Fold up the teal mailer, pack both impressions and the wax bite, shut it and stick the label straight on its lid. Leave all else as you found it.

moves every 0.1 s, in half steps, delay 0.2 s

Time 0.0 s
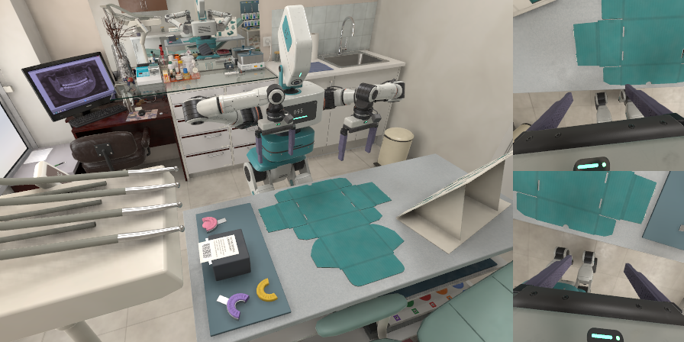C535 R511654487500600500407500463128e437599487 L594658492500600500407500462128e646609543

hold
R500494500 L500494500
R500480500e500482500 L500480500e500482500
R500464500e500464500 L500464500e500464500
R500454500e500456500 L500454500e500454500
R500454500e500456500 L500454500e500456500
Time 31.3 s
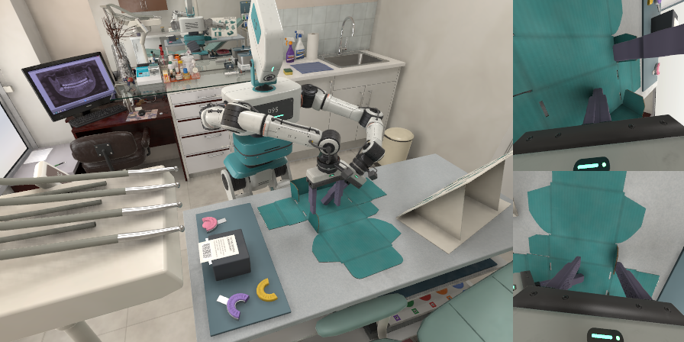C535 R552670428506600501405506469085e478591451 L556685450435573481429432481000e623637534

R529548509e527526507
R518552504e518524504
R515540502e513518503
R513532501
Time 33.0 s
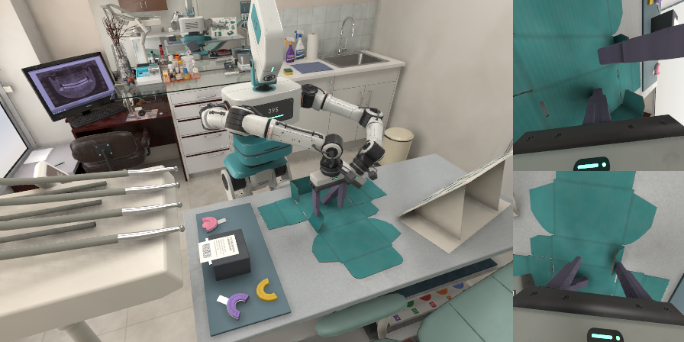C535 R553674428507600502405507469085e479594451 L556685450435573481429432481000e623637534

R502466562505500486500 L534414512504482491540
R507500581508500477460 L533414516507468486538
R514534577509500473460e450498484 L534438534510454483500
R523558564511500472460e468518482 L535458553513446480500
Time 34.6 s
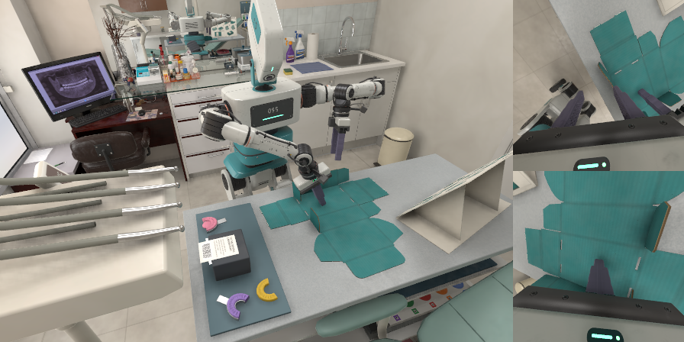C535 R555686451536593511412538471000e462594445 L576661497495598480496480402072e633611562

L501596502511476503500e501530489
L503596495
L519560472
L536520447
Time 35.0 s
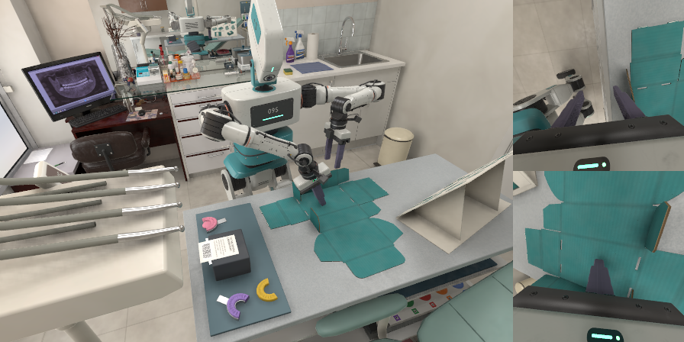C535 R555686451536593512412538471000e462594445 L576678505497600495531496405072e633615561

L534502448
L525500460
L520500466500500500500
L516500467
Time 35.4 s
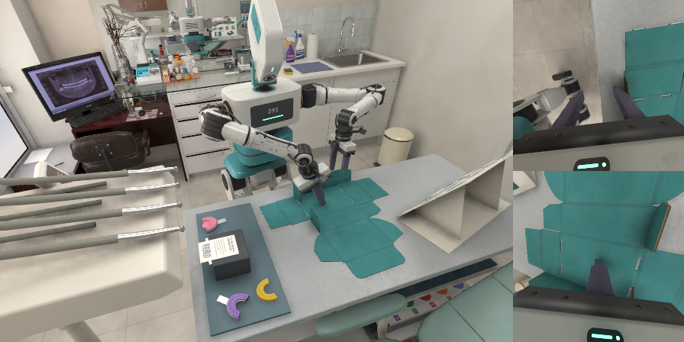C535 R555686451536593512412538471000e462594445 L581686498496600495532496405072e633619558

L509500464
L502500460
L492502455
L483502453
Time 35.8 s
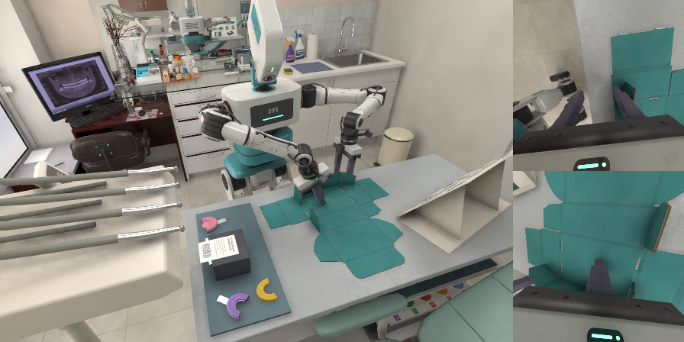C535 R556686451536593511412538471000e462594445 L585686490496600495532497405071e632619554

L472500458
L464500464
L458502474
L454500483
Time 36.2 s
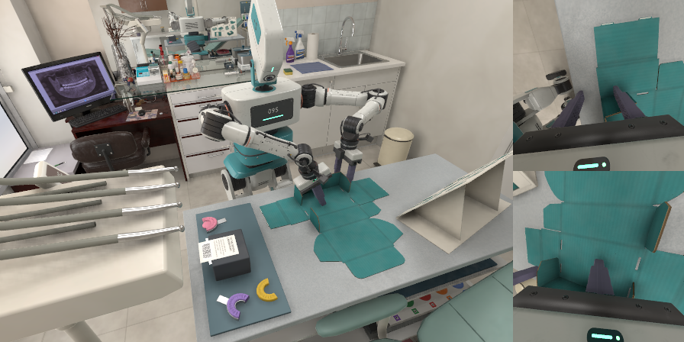C535 R556686451536593511412538471000e462594445 L582686482496600495532497405072e629619544

L452494490e484492465
L455490493500500500460e485488469
L472492495501500502460e491492482
L491498498501500502460
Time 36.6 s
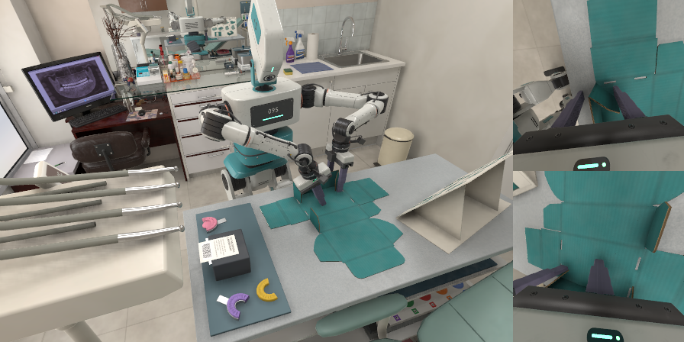C535 R556686451536593511412538471000e462594445 L573686477497600495532496405072e626618534

hold
L502502501500500500460
L502502499500500500462
hold
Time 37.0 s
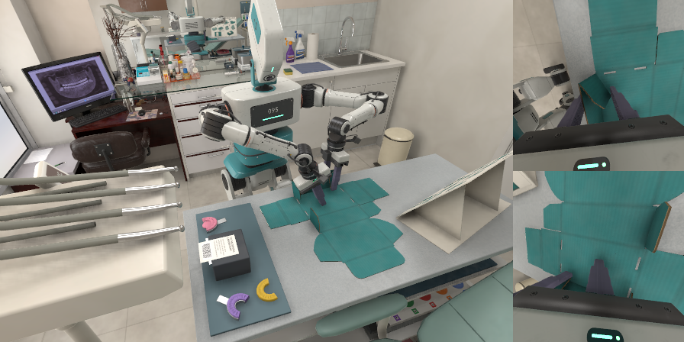C535 R556686451536592511412538471000e462594445 L567684477496600495532496405045e624617532

hold
hold
hold
hold
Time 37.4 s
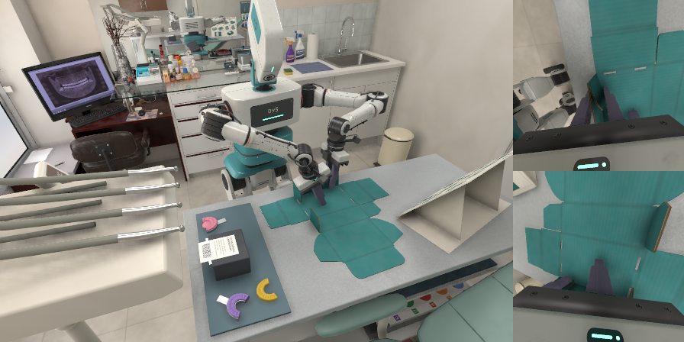C535 R556686451536592511412538471000e462594445 L568684477496600495532496405027e625617532

hold
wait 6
L501500504504502499535
L501496504
L499486504
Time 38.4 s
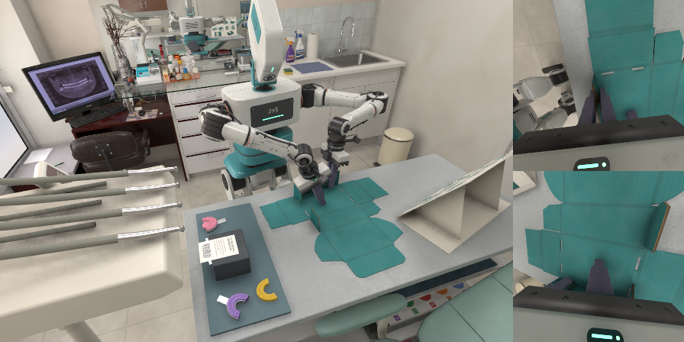C535 R556686451536592512412538471000e462594445 L568684476496600494532495405010e625617532

L501472504
L503448505502502499500
L508432500
L517424495502510499500
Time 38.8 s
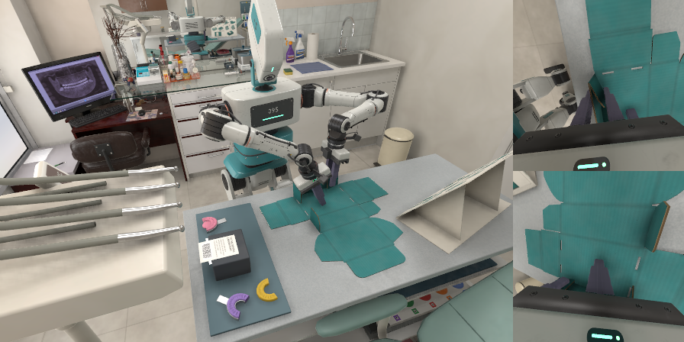C535 R555686451536593512412538471000e462594445 L568680477496600494532496405037e625616532

L528422488502524499540
L538442473500542500500
L545470457499556498500
L548488446499562496500
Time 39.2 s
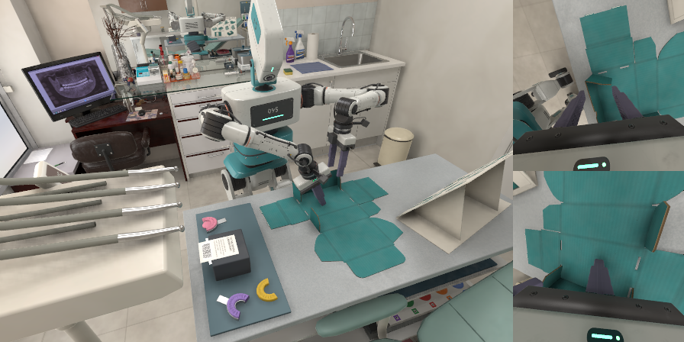C535 R555686451536592512412538471000e462594445 L572663475496600495519496402077e625610533

L549496442499564496500
L550498439498564499500
L549500442498564499500e486496477
L549502442497564497500
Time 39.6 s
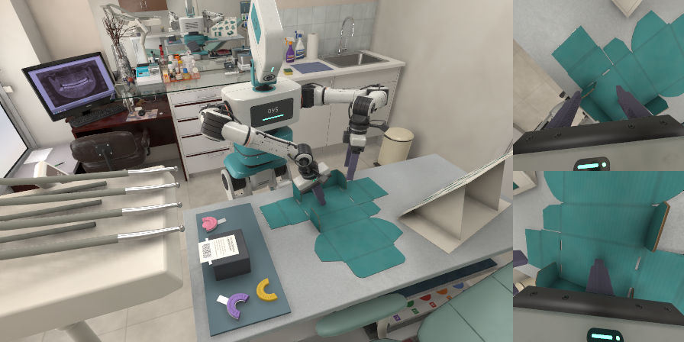C535 R555686451536592512412538471000e462594445 L581660465496600496479496402085e623610530

L549506442495564497500
L543522445496564499500
L537540451496564499500
L529558461496564499500
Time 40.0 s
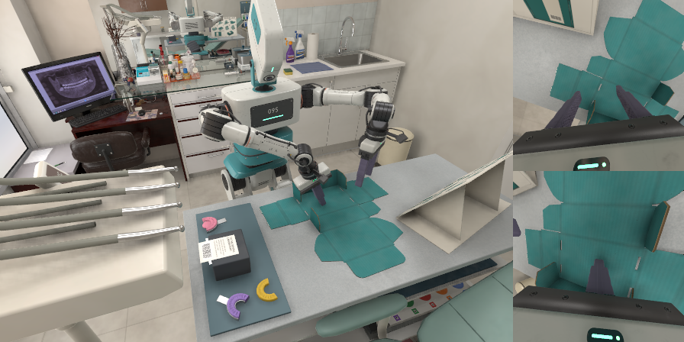C535 R555686451536592512412538471000e462594445 L593661452494600497432494427085e619609524

L519570470498560499500
L513586480498540499500
L509592485498518499500
L506570492
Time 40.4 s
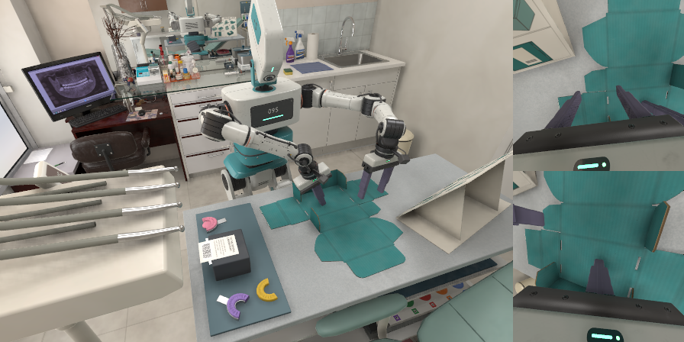C535 R555686451536593512412538471000e462594445 L598674444493600498407493464085e616615519

L499538496
L493516496
L490506494500500500500
L486504493
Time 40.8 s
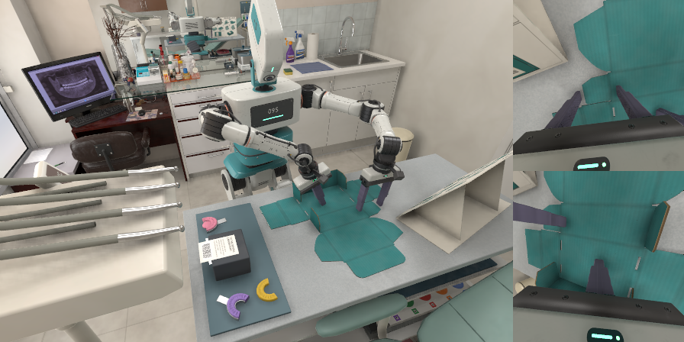C535 R555686451536593512412538471000e462594445 L598686443494600498406493468086e615622518

L486502493
L488500495
L493494498
L493486498
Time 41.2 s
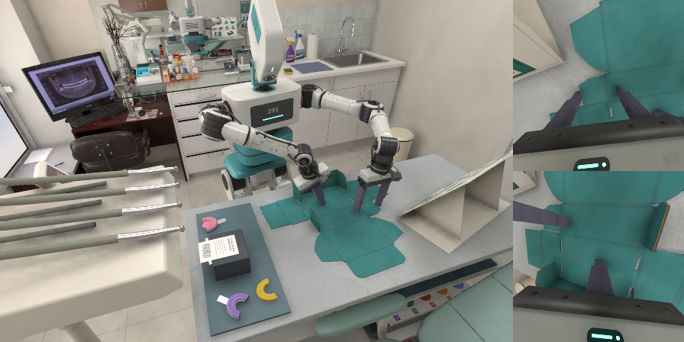C535 R555686451536593512412538471000e462594445 L597686442495600498405494468086e615622517

L491480496
L488474495
L484468494
L477464492
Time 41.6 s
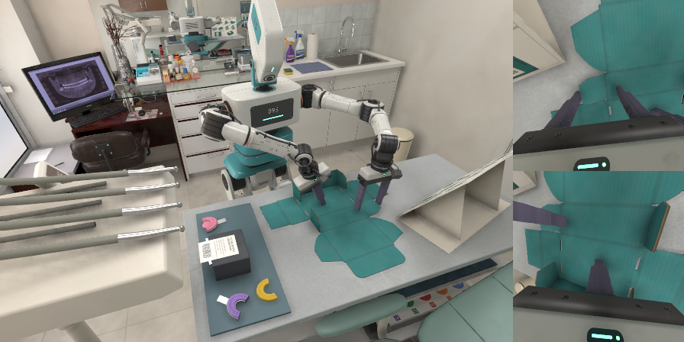C535 R556686451536593512412538471000e462594445 L596683442495600498405494468087e614620517

L470462489
L461466487
L454470483
L445478481
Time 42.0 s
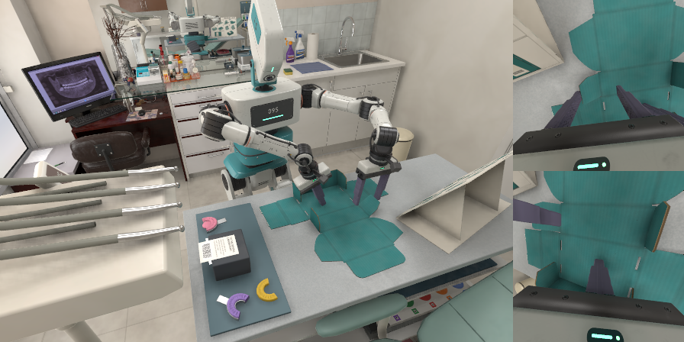C535 R555686451536593512412538471000e462594445 L592675441495600498405495468087e613617515

L441490480
L441502480
L445514481
L452528484
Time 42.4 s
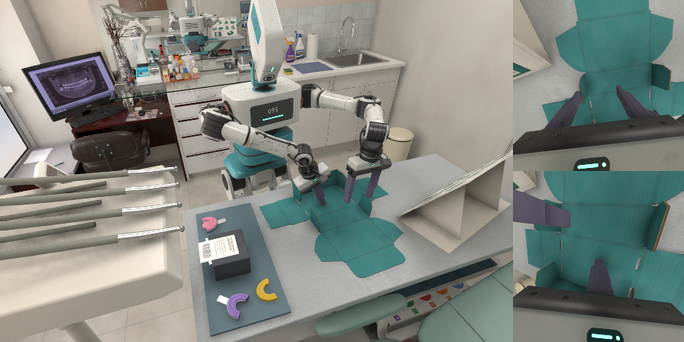C535 R555686451536593511412538471000e462594445 L583670438495600498405495468086e608614510

L459538486
L473548491
L484552494501500502500
L488542495
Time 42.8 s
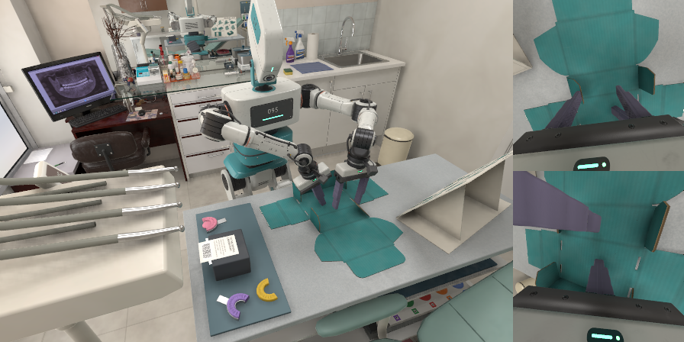C535 R555686451536592512412538471000e462594445 L572673434494600498405494468085e602615505

L488532495
L493524496
L495516497
hold
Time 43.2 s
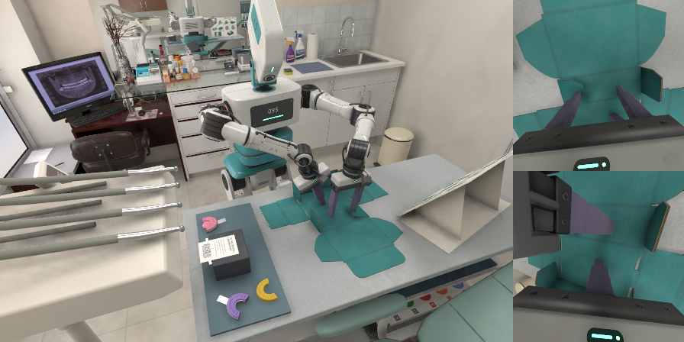C535 R555686451536593512412538471000e462594445 L569683433494600498405494468086e601620504

L502504499
L509486502
L520466505501500502460
L536458509501500502460
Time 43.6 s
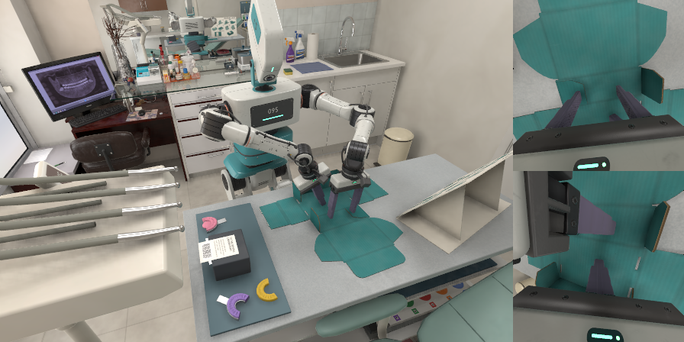C535 R555686451536593512412538471000e462594445 L569684433494600498405494468085e600620504

L547464512502500499460
L562486508508500500500
L573506501516500498460
L578516498522500496469
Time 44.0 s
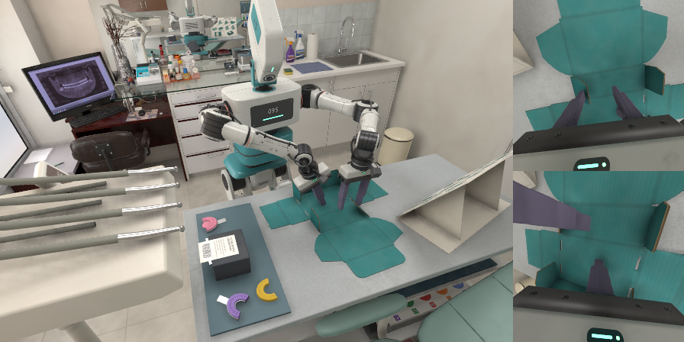C535 R555686451536593512412538471000e462594445 L577676435494600499405494469056e604617507

L574514497520500497500
L545508498512500497500
L516504500
hold
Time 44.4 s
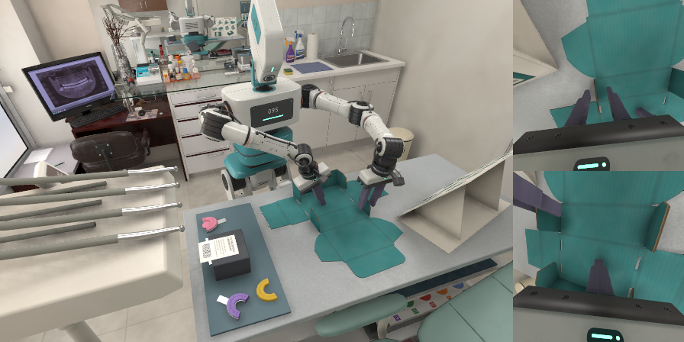C535 R555686451536593512412538471000e462594445 L592678435494599512405499468029e598616502

hold
hold
hold
hold
hold
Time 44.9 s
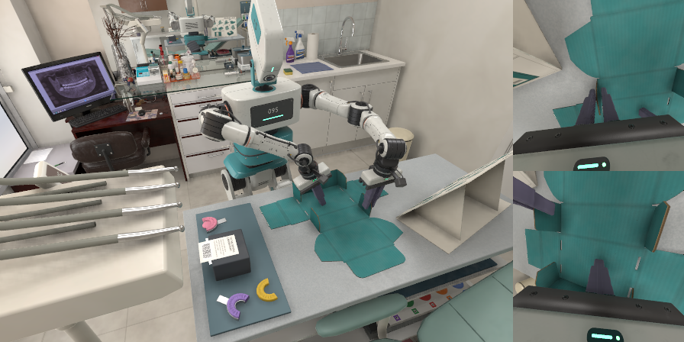C535 R555686451536593512412538471000e462594445 L593678436496599513405500468015e597616502

hold
L501504498
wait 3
R498520499 L501504498500500500485
R499524498
hold
L501500498
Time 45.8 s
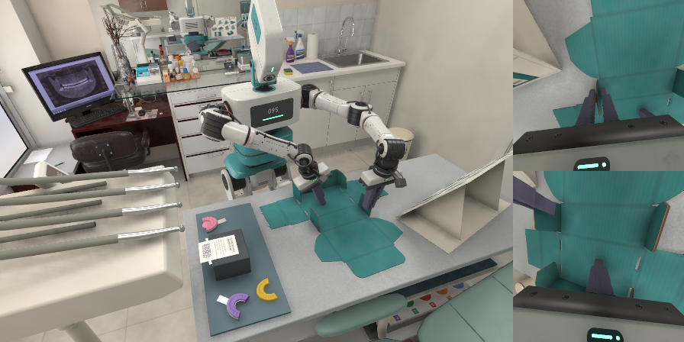C535 R555686451536592512412538471000e462594445 L593678435496599513405500468015e596616502

L501496502496500499500
L498492507491500496500
L497486513484502496500
R499522496 L495480520482502494500
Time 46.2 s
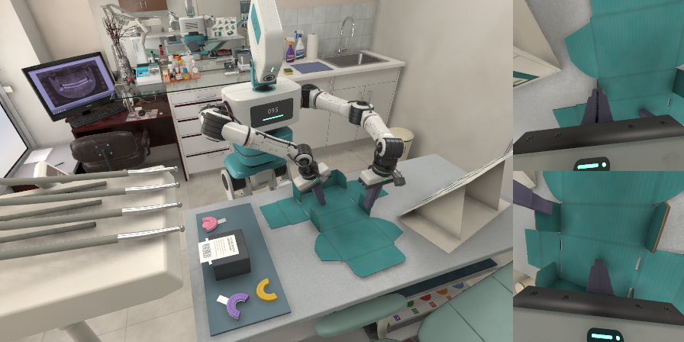C535 R555686451536593512412538471000e462595445 L593678436497599510405500468002e598616503

R498522494 L491478529478502495500
R500522492 L485476537476502494500
R499524488 L481480544473502493500
R498524486498502501500 L477486547471504491500
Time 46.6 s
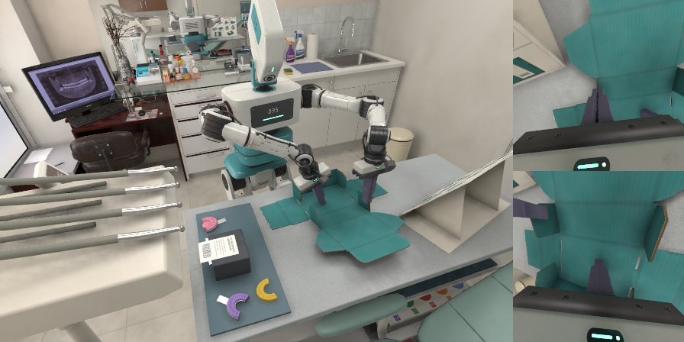C535 R556686451536592513412538471000e462595445 L593675440504599490406501467003e612615515

L476496550471504491500
L476506552473506493500e534502565
L476518550477506492500
R498522486 L477526545480506493500
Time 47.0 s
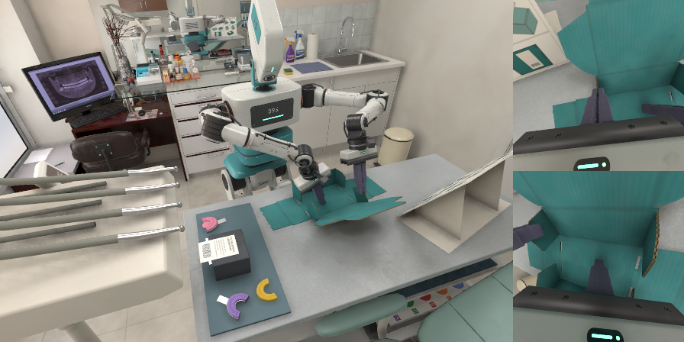C535 R556686452536592514413539471000e462596444 L590672449514592463406500466003e624616531

L479534539484506494500
R499522488 L483536531488506495500
L485536523493504498500
L490532515500504500500
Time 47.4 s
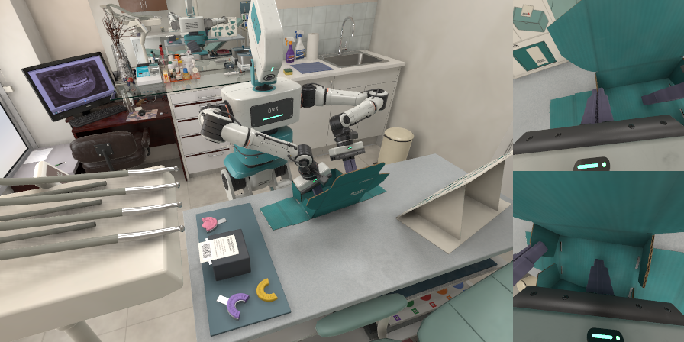C535 R556686452536592514413539471000e462596444 L587674456520580444406500467003e629619543

L492526508
hold
hold
hold
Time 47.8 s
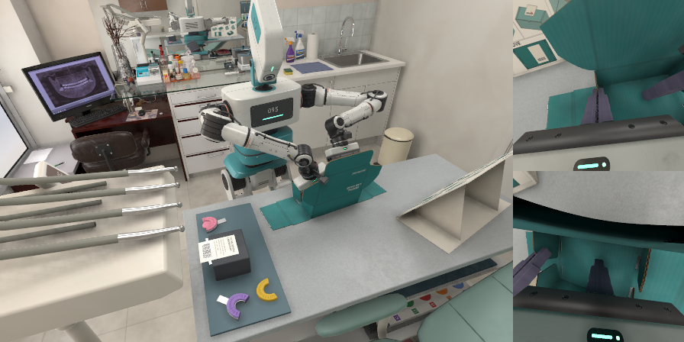C535 R556686452536592513413539471000e462595444 L586676459521577439406500467002e630621547

L496522501
R497518488495502503540 L499520502
R493488487486504504540
R488454485476504504540e502426531 L498520501507502502500
R489430489462504506540
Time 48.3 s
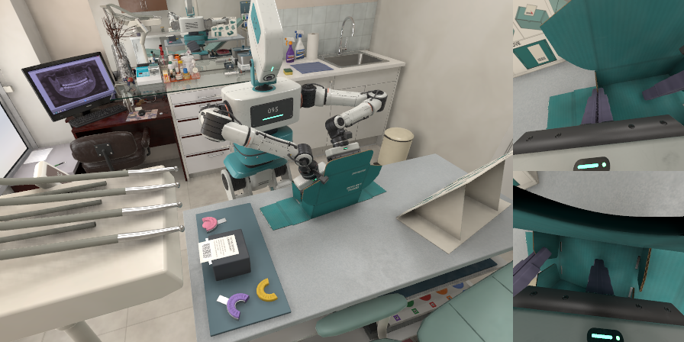C535 R556686452536592512413538470000e462595445 L586676459521577439405500467002e630621547

R487424489450506507532
R474432486446506508500
R459442484446506508500
R443458480447508510500e517426587
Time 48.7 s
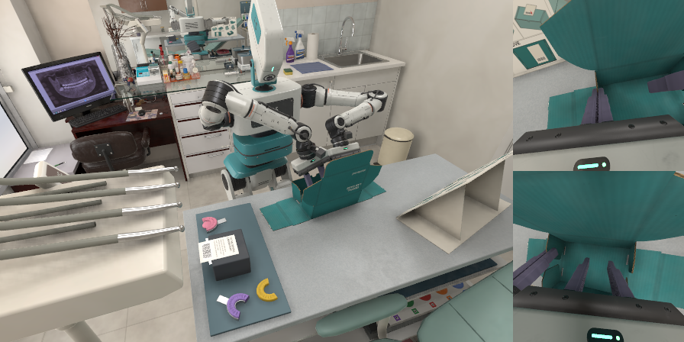C535 R553673449533593486410526465044e465575455 L586676459521577439405500468002e630621547

R433478481449508509500e513460557
R442514484462504506500e519494518
R460548488478502504500
R480576493490502503500
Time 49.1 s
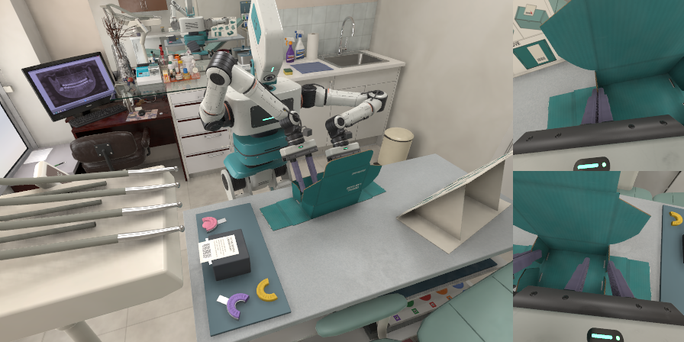C535 R539664446525580446407504462044e468559473 L586676459521577439405500468002e630621547

R495582497496502501492e552552470
R500554500e530540473
R500520500
R499504498500500500492
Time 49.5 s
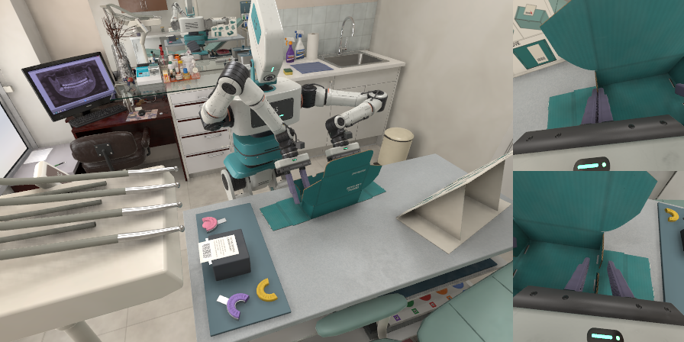C535 R535679445523577440407500463044e477566469 L586676459521577439405500468002e630621547

R501502498
R502502499502500499492
hold
R499500498500500500492
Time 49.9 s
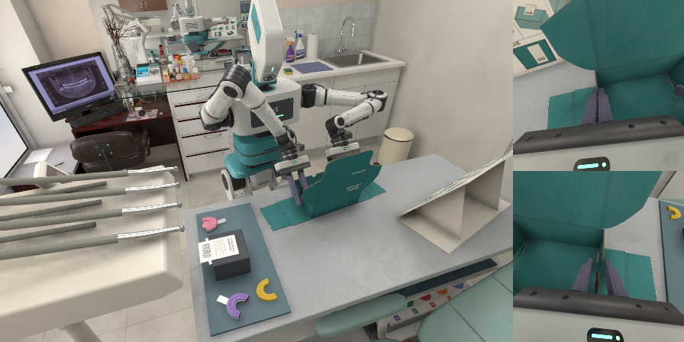C535 R535680445524576440407500463023e478568468 L586676459521577439405500468002e630621547

hold
R501502498500500500494
R502502499
R502502499501500502497
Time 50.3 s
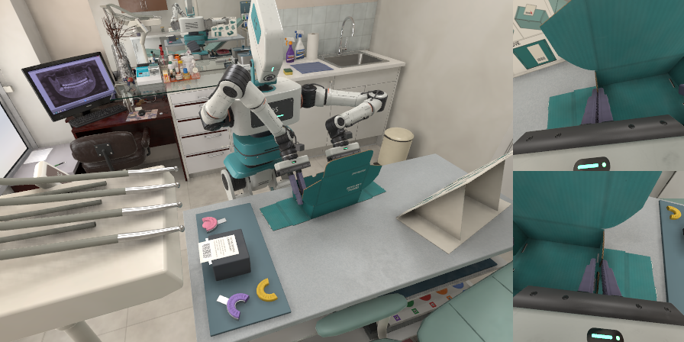C535 R535680445524576440407500463008e478568468 L586676459521577439405500468002e630621547

hold
R501500498500500500497
hold
hold
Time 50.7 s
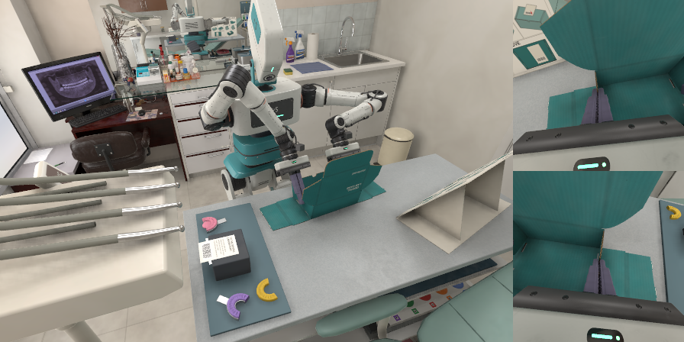C535 R535680445524577440407500463003e478568468 L586676459521577439405500468002e630621547

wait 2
R502504499
R502512499
R501518498e506520484 L499520502507502502520
R501520498e506522484
hold
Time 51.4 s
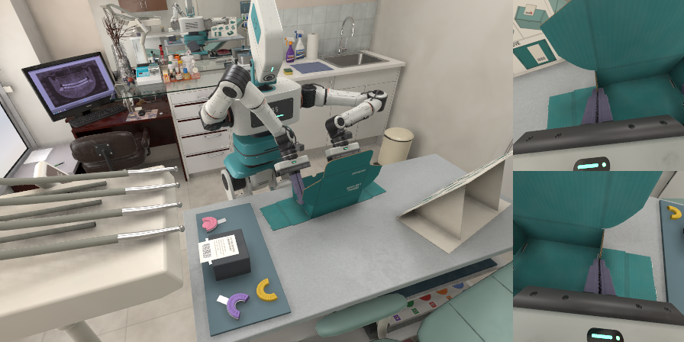C535 R535680445524576440407500463002e478568468 L586676459521577439405500468002e630621547

hold
hold
L503506495
R499522498
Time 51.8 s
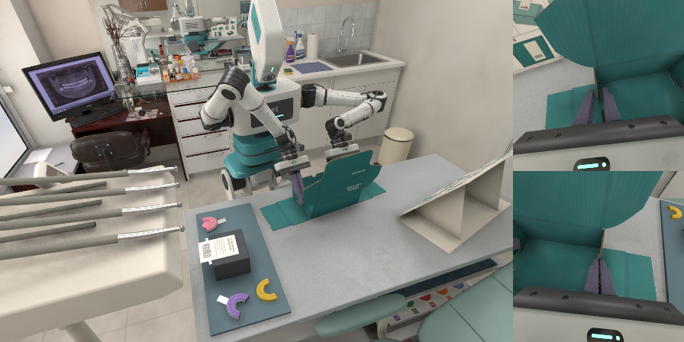C535 R535680445524577440407500463002e477569466 L586678459520578441405500468022e630622547

R501530498e515524486
R499542498e517536477 L500496500
R500550500e520544474 L496468516
R501552502e518544475 L495438535
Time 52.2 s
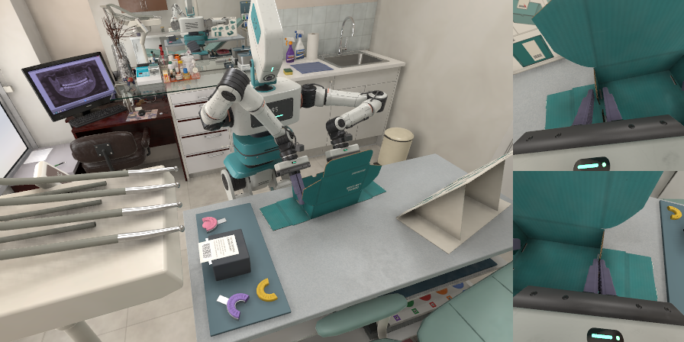C535 R535680444524576440407500463003e477570465 L586678459520579441405500468022e630622547

R499542502 L510426539505500503500
L533436533514498505540
L561464525528498511540
L576494521540498518540
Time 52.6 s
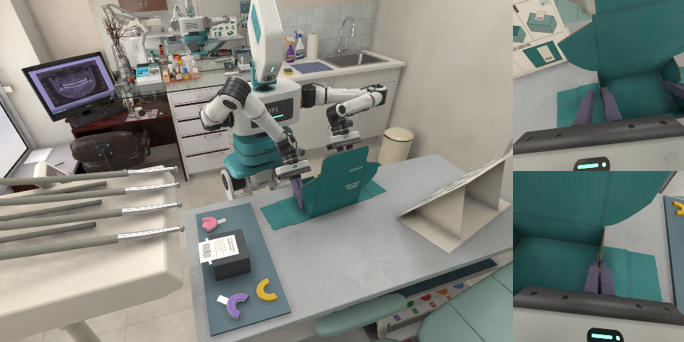C535 R536685444524577440407500463003e478575461 L586667465519579442405500468022e631617551

L581520524545498523540
L574538528545498523536
L563558533545498521500
L552570532542498520500
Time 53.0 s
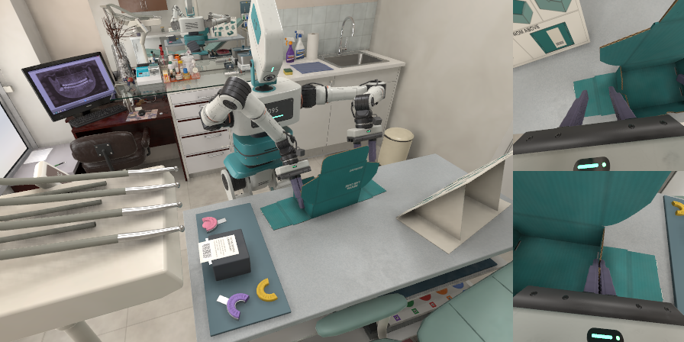C535 R536685444524577440407500463002e478575461 L601664471509593465406497467051e632613558

L537580521531498515500
L522582513519498507500e497516488
L509564504
L502536499
